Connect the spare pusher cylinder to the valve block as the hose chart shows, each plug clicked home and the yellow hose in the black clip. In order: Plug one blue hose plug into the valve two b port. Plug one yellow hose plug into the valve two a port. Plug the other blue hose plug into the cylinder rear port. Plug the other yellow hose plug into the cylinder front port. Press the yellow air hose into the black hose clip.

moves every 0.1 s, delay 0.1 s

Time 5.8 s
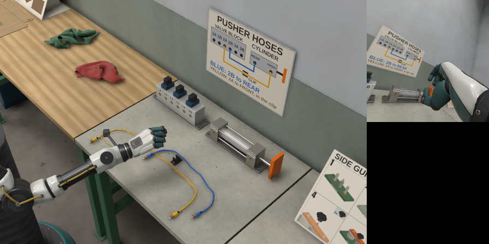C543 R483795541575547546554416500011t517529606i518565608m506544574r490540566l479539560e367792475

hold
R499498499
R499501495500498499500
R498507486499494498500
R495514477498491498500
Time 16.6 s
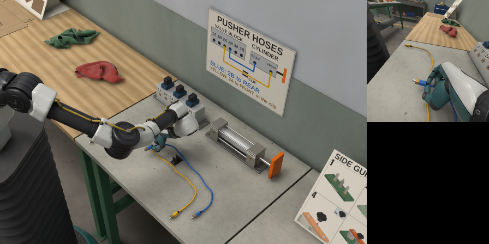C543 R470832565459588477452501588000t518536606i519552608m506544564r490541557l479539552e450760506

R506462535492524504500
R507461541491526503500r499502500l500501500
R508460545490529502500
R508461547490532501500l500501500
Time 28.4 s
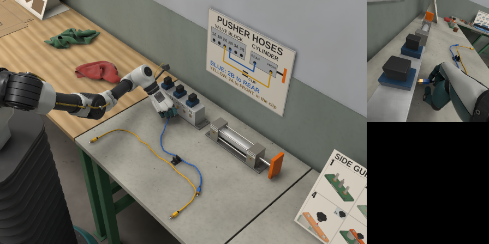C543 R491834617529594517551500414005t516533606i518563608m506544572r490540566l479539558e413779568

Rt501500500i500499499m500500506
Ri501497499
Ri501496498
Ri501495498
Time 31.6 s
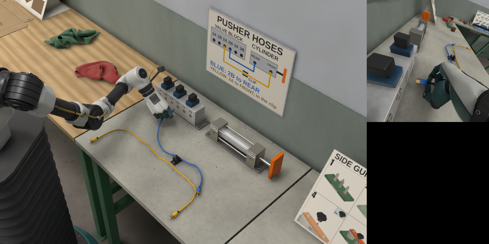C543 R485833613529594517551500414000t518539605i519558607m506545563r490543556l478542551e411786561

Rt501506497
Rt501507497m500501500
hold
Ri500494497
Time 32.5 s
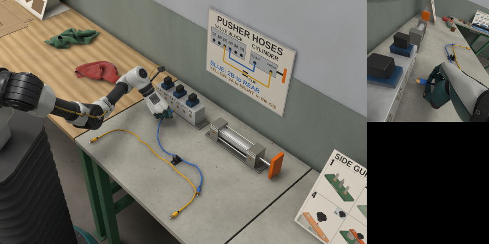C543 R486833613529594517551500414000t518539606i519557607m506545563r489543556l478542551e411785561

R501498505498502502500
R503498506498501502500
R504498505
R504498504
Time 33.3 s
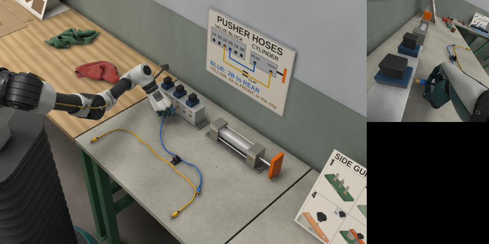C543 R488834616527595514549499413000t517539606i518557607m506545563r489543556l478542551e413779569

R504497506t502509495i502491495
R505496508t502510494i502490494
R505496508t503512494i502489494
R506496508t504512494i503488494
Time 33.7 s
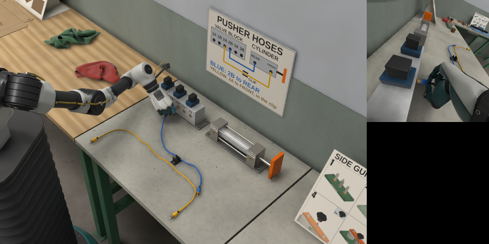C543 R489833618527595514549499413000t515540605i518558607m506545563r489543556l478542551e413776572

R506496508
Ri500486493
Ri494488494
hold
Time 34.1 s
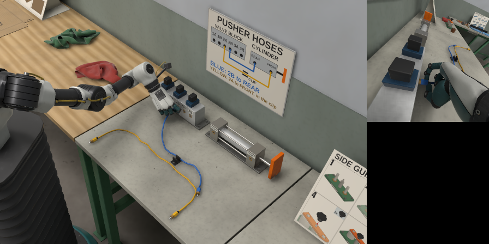C543 R491833618527595514548499412000t514542605i527558608m506545563r489543556l478542551e414773574

Ri500486492
hold
R501497504
hold
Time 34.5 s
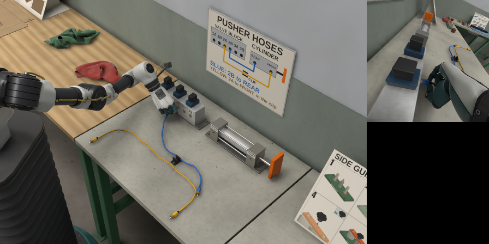C543 R491833619527595514549499413000t513542604i518559608m506545563r489543556l478542551e414773574

hold
R500497502
R497497498
R497497497
hold
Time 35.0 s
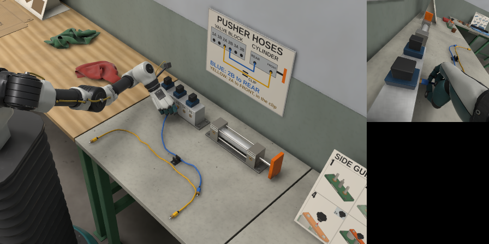C543 R490833619527595515549499413000t514542604i518558608m506545563r489543556l478542551e414775573

hold
R498497501
R499498502t504508495i502489494m500499501r500500501l500500501
Rt503500499i501496497m500499505r501497503
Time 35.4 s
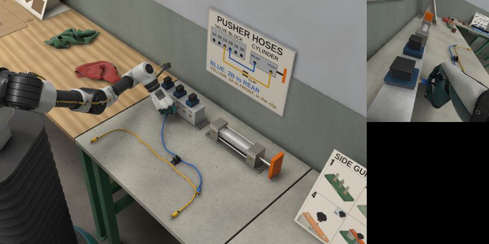C543 R490833618527595514549499413000t515542604i519558608m506545563r489543556l478542551e414775572

Rt503493502i500502500m500497508r500498506l501497505
Rt503491503i500504500m500500507r500499505l501498505
Rt502491503i499503500m500500506r500500503
R499498500t501496501m500501503r500500502
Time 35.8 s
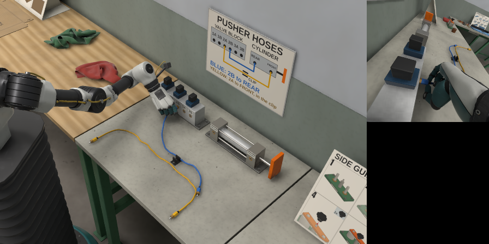C543 R490833619527595515549499413001t517535606i518561608m506543570r490540561l478539555e414774573

Ri500501500m500500502r500500502l500500502
Rt500501499m500500501r500500502
R498495498t499497500i499503500m500500501r500500502
R496490496t499497500i499503500r500500502l501500501
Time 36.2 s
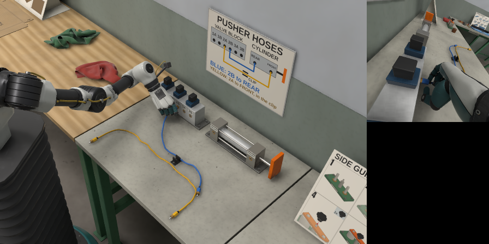C543 R490833619527595515549499413007t518532607i518564608m506543574r490540564l478539558e414774573

R493484494500498500500t500498500l501500501
R491480492500495500500i500500499
R489479491500490500500i500499500l500500501
R488481490501483500500i500499500
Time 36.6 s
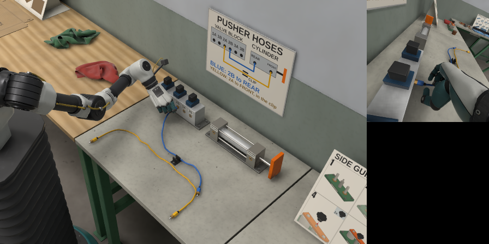C543 R488827617526595516554499416011t517529607i517566608m506544574r490540566l479539559e413780568

R487486492501476500500
R487491494501471500500
R487495496502468501500
R487496496502465502500
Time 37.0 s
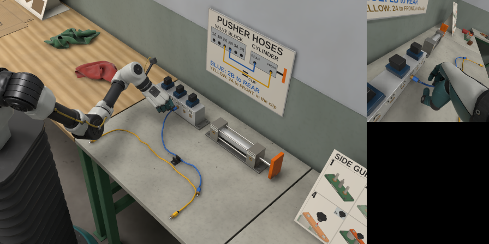C543 R483823615519595525580501439010t518529607i517565608m506544574r490540566l478539560e412790552

R485497497502462503500
R483497498501459503500
R481497498501458503500
R479498499500457503500
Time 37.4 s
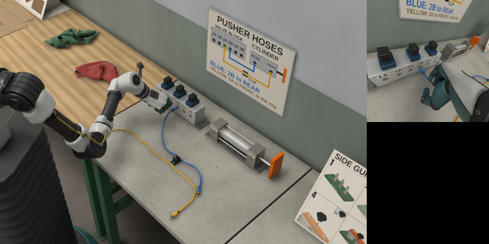C543 R476822614498595532599505491010t518529607i517565608m506544574r490540566l478539560e416795533

R477499498499456504500
R474499497499455504500
R472499496499455503500
R471501495500456503500
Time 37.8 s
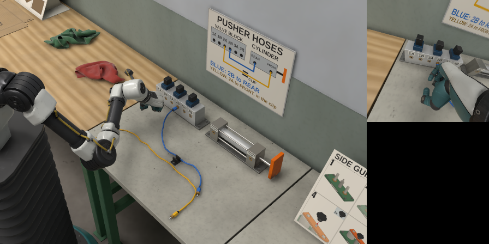C543 R465822613476595522586509551010t518529607i517565608m506544574r490540566l478539560e426789516

R469502493500457503500
R468503490501458503500
R467503488502459503500
R468503487502462503500
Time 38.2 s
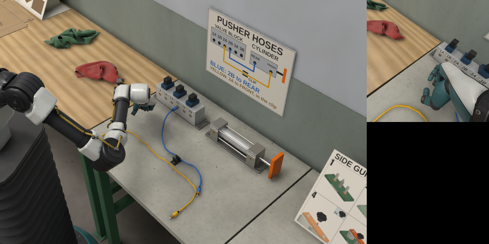C543 R452824609465594504540511591010t518529607i517565608m506544574r490540566l478539560e435780508

R468504486503464503500
R467505484503464504500
R468506483503467504500
R469505484503469505500
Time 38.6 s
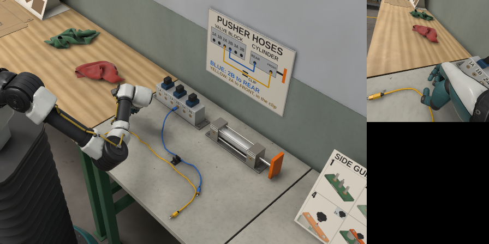C543 R438826602464593489489507599010t518529607i517565608m506544574r490540566l478539560e438777507

R470505484503471505500
R471505486502473505500
R473506487501476504500
R475505489501479503500
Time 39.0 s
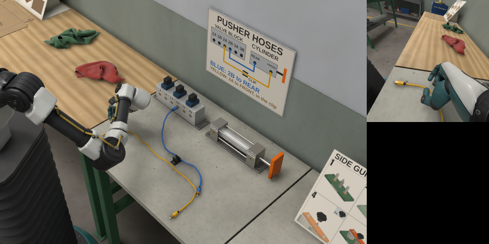C543 R426829596465591478450501587010t518529607i517565608m506544574r490540566l478539560e435781509

R479504491500483502500
R482502494499486501500
R487501496499490500500
R493500498499495500500
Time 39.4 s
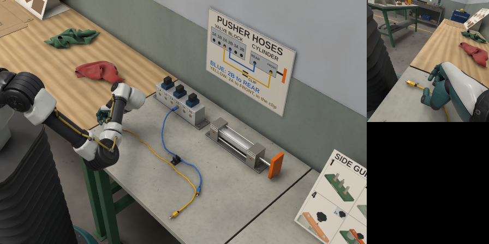C543 R418831592469590471431500573010t518529607i517565608m506544574r490540566l478539560e429787514

R497500499500498500500
R499499500
hold
hold
hold
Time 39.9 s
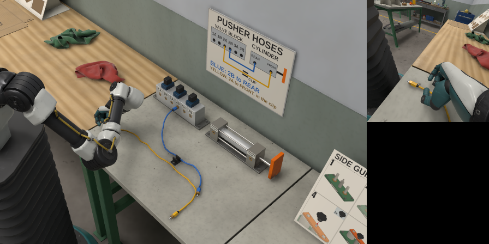C543 R417831592470590470429500571010t518529607i517565608m506544574r490540566l478539560e427788515

hold
R499499501
hold
R499499501
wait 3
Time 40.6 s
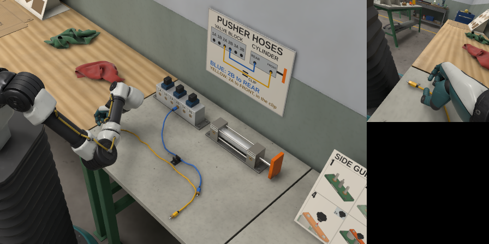C543 R417831592470590470429500571010t518529607i517565608m506544574r490540566l478539560e427788516

R495503497
R491508493499501500500
R487515490499502500500
R487519490500503500500
R490519493
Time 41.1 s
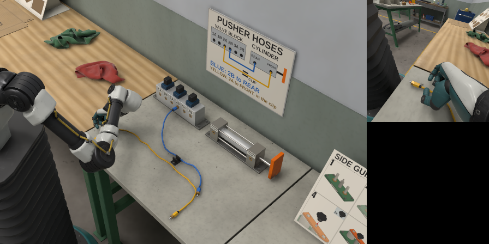C543 R414835590469590469430500572010t518529607i517565608m506544574r490540566l478539560e425790513

R494516496500501500500t500505500i501495500
R497512498
R498509499i501495500
Ri500495500
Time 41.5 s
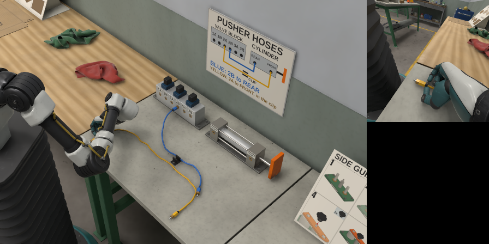C543 R411842587468590470432500573005t518532607i518562608m506544574r490540566l478539560e420792511

Rt500501500i500495500
R499499501t499502500i500495500
Rt500503500i501495500
Rt500499500i500499500
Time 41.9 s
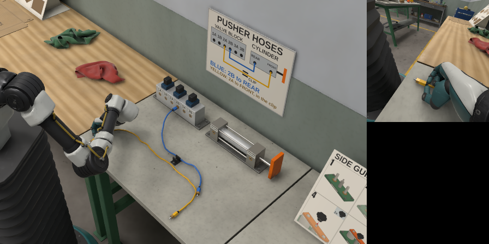C543 R411843587468590470432500573000t518535607i518556608m506544574r490540566l478539560e420793511

R500500500t501510495i502490494m500500499r500500499l500500499
Rt502520487i504482486m500500497r500500497l501500497
Rt503521486i505481485m500500497
Rt502516491i504485490m500500497r500500497l501501497
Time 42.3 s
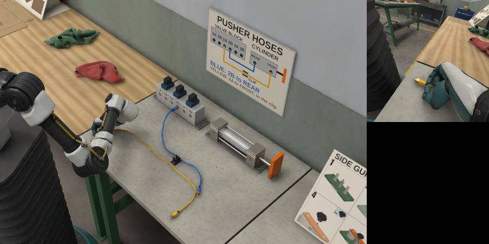C543 R411843587468590470432500573000t518537606i519554607m507544573r490540565l479539558e420793511

Rt501511494i502489493m500500497r500500497
Ri502488493m500500497l500500498
Rm500500497r500500497l500500498
hold
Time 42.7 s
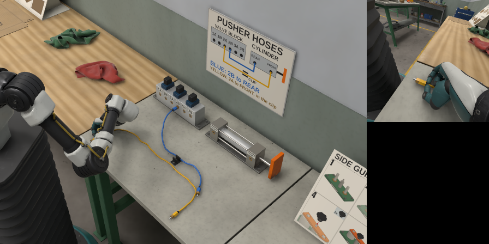C543 R411843587468590470432500573000t518537606i520554608m507544569r490540561l479540555e420793511

R498497500t501512493m500500497r500501497l500501498
R498493500
R500486501500501500500m500500497r500501498l500501498
R503479502499503501500
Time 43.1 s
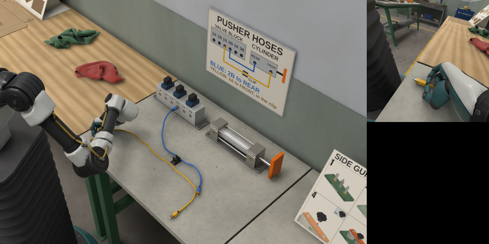C543 R411842587468590470432500573000t518537606i520554608m507544565r490541558l478541553e420793511

R507472505498507502500
R513467508496511503500m500501499r499501499
R517463513495515504500
R519463518494519505500t501513492i501487491r500501499
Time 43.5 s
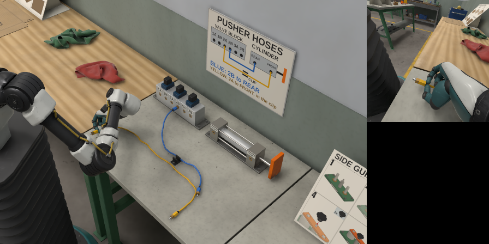C543 R414832589464588471439501579000t518537606i520553608m507544563r490542557l478541551e428787509

R521463523493522504500t501512493i501488492r500501499
R523461528493524504500
R525459532493527503500i502488493
R526460534492530502500
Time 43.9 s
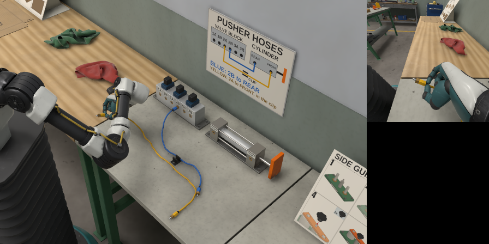C543 R423817598450583476464506593000t518537606i520553608m507545563r490543556l478542551e439777510

R526462534492532502500t502513493i503487492
R526465534493534501500t502514492
R527470532495536500500t502516490i503484489
R527476528496537499500t502519488i504482487
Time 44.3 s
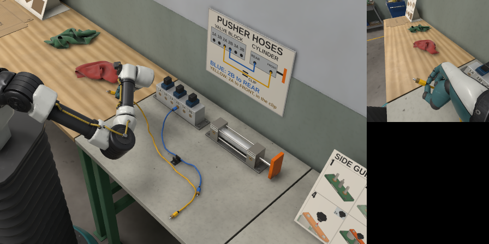C543 R434801613440580492508516598000t518537606i519553608m507545563r490543556l478542551e444771514

R527482523497540499500t503521486i505480485
R526489517498541498500t504523484i505478483
R525498510499542496500t504525482i506477481
R524506504499543495500
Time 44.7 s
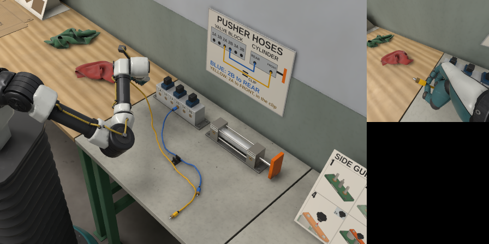C543 R447793623445581521559520579000t518537606i519553607m507545563r490543556l478542551e442774517

R522513497500543494500t504526481
R521519490499543493500
R520525486497543491500
R518529483495542490500
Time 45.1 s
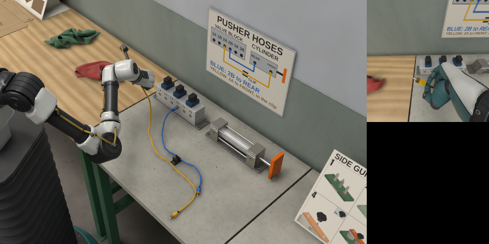C543 R458798624472584547594514531000t518538606i519553608m507545563r490543556l478542551e428788522

R514532483493541490500
R511534483490539490500
R509534486489536491500i506476480
R507534490488534492500
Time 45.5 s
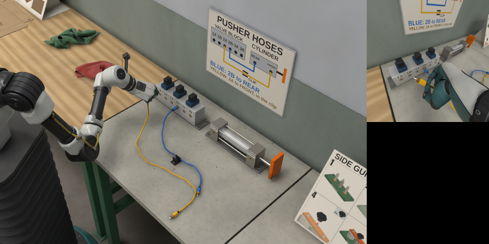C543 R467810617511589545596502474000t517538606i519553608m507545563r490543556l478542551e407798534

R507532496489530495500
R509531503490527497500
R512527508492521498500t504524482i506477481
R513522511495515499500t503521486i505480485l500501499
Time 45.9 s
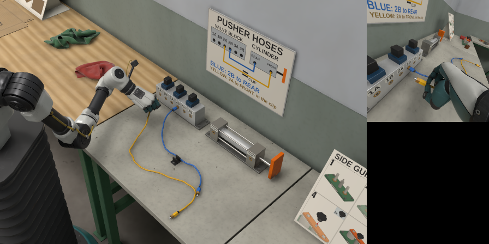C543 R471824614532592521576488436000t517538606i519553608m507545563r490543556l478542551e400796550

R512516510497508499500t503523484i505478483
R509511508499503500500t504525482i506477481
R505505505t504526481i506476479
R502501502500500500500t504525482i506477481
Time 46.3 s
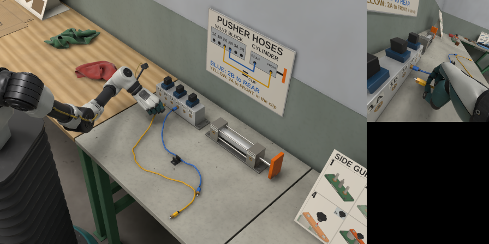C543 R477832618536593511566484426000t517538606i519553608m507545563r490543556l478543550e402789562

R500499500t504521486i505480485m500501499r500501499
Rt503517489i504483488m500501498l500500499
Rt502513492i503486491
Rm499500500
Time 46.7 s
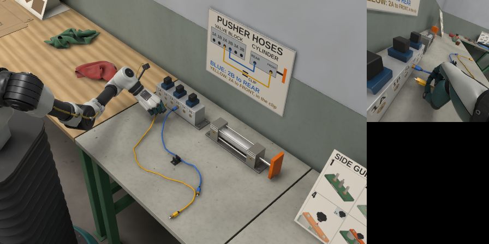C543 R478833619536593511566484426000t517537606i519553608m507546561r490543555l478543550e403788563

Rm500500501l501500501
hold
hold
hold
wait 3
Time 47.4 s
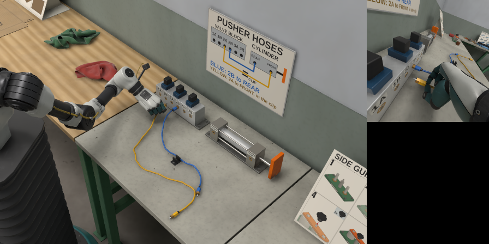C543 R478833619535593511566484427000t517537606i519553609m507546562r490544555l478543550e403788563

R503496502496503504500
R507495505493505508500
R508494507494504507500t502515491i503485490m500499501r500500501l500499501
R506497505t502515492l500499500
R504497503t502514492i503486491
